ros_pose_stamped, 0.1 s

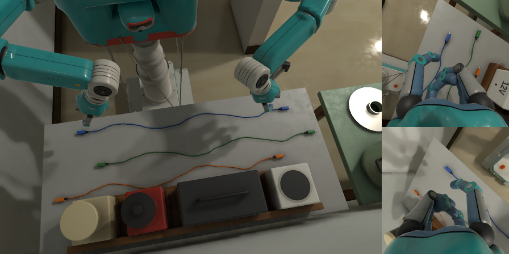R 415 -187 152, 0 -53 -85, 15 84 -53, 0, tips 0 15 99, 22 0 123, 0 -15 78, -22 0 123. L 439 399 119, -1 52 -86, 33 81 49, 0, tips 0 -15 99, 22 0 123, 0 15 78, -22 0 123. Base. Camera 744 79 840, -33 6 -94, 16 99 1
right_pose: {position: {x: 0.4154, y: -0.1866, z: 0.1523}, orientation: {x: 0.072, y: 0.958, z: -0.276, w: 0.021}}
right_gripper: {position: 0.0000}
right_thumb: {thumb_x: 0.0000, thumb_y: 0.0146, thumb_z: 0.0991}
right_index: {index_x: 0.0216, index_y: 0.0000, index_z: 0.1234}
right_middle: {middle_x: 0.0000, middle_y: -0.0145, middle_z: 0.0779}
right_ring: {ring_x: -0.0216, ring_y: 0.0000, ring_z: 0.1234}
left_pose: {position: {x: 0.4387, y: 0.3987, z: 0.1193}, orientation: {x: -0.160, y: -0.950, z: -0.264, w: 0.050}}
left_gripper: {position: 0.0000}
left_thumb: {thumb_x: 0.0000, thumb_y: -0.0145, thumb_z: 0.0989}
left_index: {index_x: 0.0219, index_y: 0.0000, index_z: 0.1232}
left_middle: {middle_x: 0.0000, middle_y: 0.0149, middle_z: 0.0775}
left_ring: {ring_x: -0.0219, ring_y: 0.0000, ring_z: 0.1232}
base: {forward: 0.0000, left: 0.0000, turn_left: 0.000}

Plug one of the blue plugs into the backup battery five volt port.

right_pose: {position: {x: 0.4173, y: -0.1923, z: 0.1391}, orientation: {x: 0.031, y: 0.947, z: -0.319, w: 0.010}}
right_thumb: {thumb_x: 0.0000, thumb_y: 0.0237, thumb_z: 0.0857}
right_index: {index_x: 0.0218, index_y: 0.0000, index_z: 0.1227}
right_middle: {middle_x: 0.0000, middle_y: -0.0171, middle_z: 0.0792}
right_ring: {ring_x: -0.0218, ring_y: 0.0000, ring_z: 0.1227}
left_pose: {position: {x: 0.4378, y: 0.4166, z: 0.1239}, orientation: {x: -0.066, y: -0.946, z: -0.317, w: 0.019}}
left_gripper: {position: 0.0004}
left_thumb: {thumb_x: 0.0000, thumb_y: -0.0236, thumb_z: 0.0854}
left_index: {index_x: 0.0215, index_y: 0.0000, index_z: 0.1237}
left_middle: {middle_x: 0.0000, middle_y: 0.0172, middle_z: 0.0798}
left_ring: {ring_x: -0.0215, ring_y: 0.0000, ring_z: 0.1237}
